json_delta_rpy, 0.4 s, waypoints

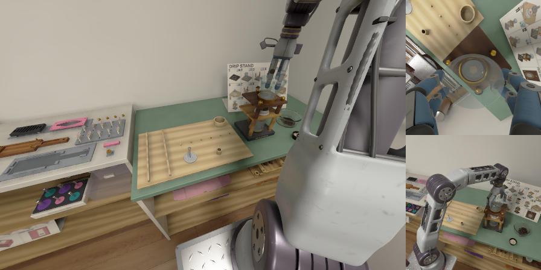R 779 -305 1093, 1 2 -100, 76 -65 -1, 102, tips 19 -61 147, 18 57 147, -18 57 147, -18 -57 147. Head -18 43. Camera 315 164 1313, 70 -23 -68, -31 -95 0

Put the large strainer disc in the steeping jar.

{"arm": {"position": {"x": 0.0, "y": 0.0, "z": 24.0}, "grip": 0.94, "thumb": {"thumb_x": 0.0, "thumb_y": -7.2, "thumb_z": -1.0}, "index": {"index_x": 0.0, "index_y": 10.6, "index_z": -0.3}, "middle": {"middle_x": 0.0, "middle_y": 10.0, "middle_z": -0.1}, "ring": {"ring_x": 0.0, "ring_y": -10.7, "ring_z": -0.3}}, "head": {"pan": -0.2, "tilt": 0.0}}
